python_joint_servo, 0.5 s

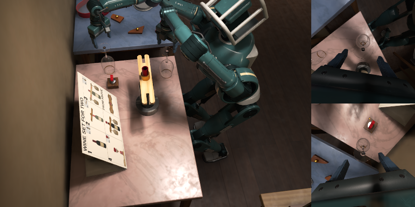R joints 119 18 -126 42 -53 95 -114, 608 -239 242, 0 0 -100, 76 65 -1, 88. L joints 139 -11 -103 88 -40 75 -54, 287 -139 233, 0 0 -100, -64 77 0, 88. Torso joints 265. Base. Camera 537 874 1291, -10 -54 -84, -98 20 -1
right.servo_j([2.073, 0.311, -2.197, 0.731, -0.928, 1.655, -1.983])
right.gripper.move(0.088)
left.servo_j([2.418, -0.189, -1.796, 1.533, -0.691, 1.316, -0.945])
left.gripper.move(0.088)
torso.move(0.265)
base.move(0.000, 0.000, 0.000)

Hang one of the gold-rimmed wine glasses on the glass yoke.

left.servo_j([2.371, -0.230, -1.869, 1.608, -0.736, 1.179, -0.909])
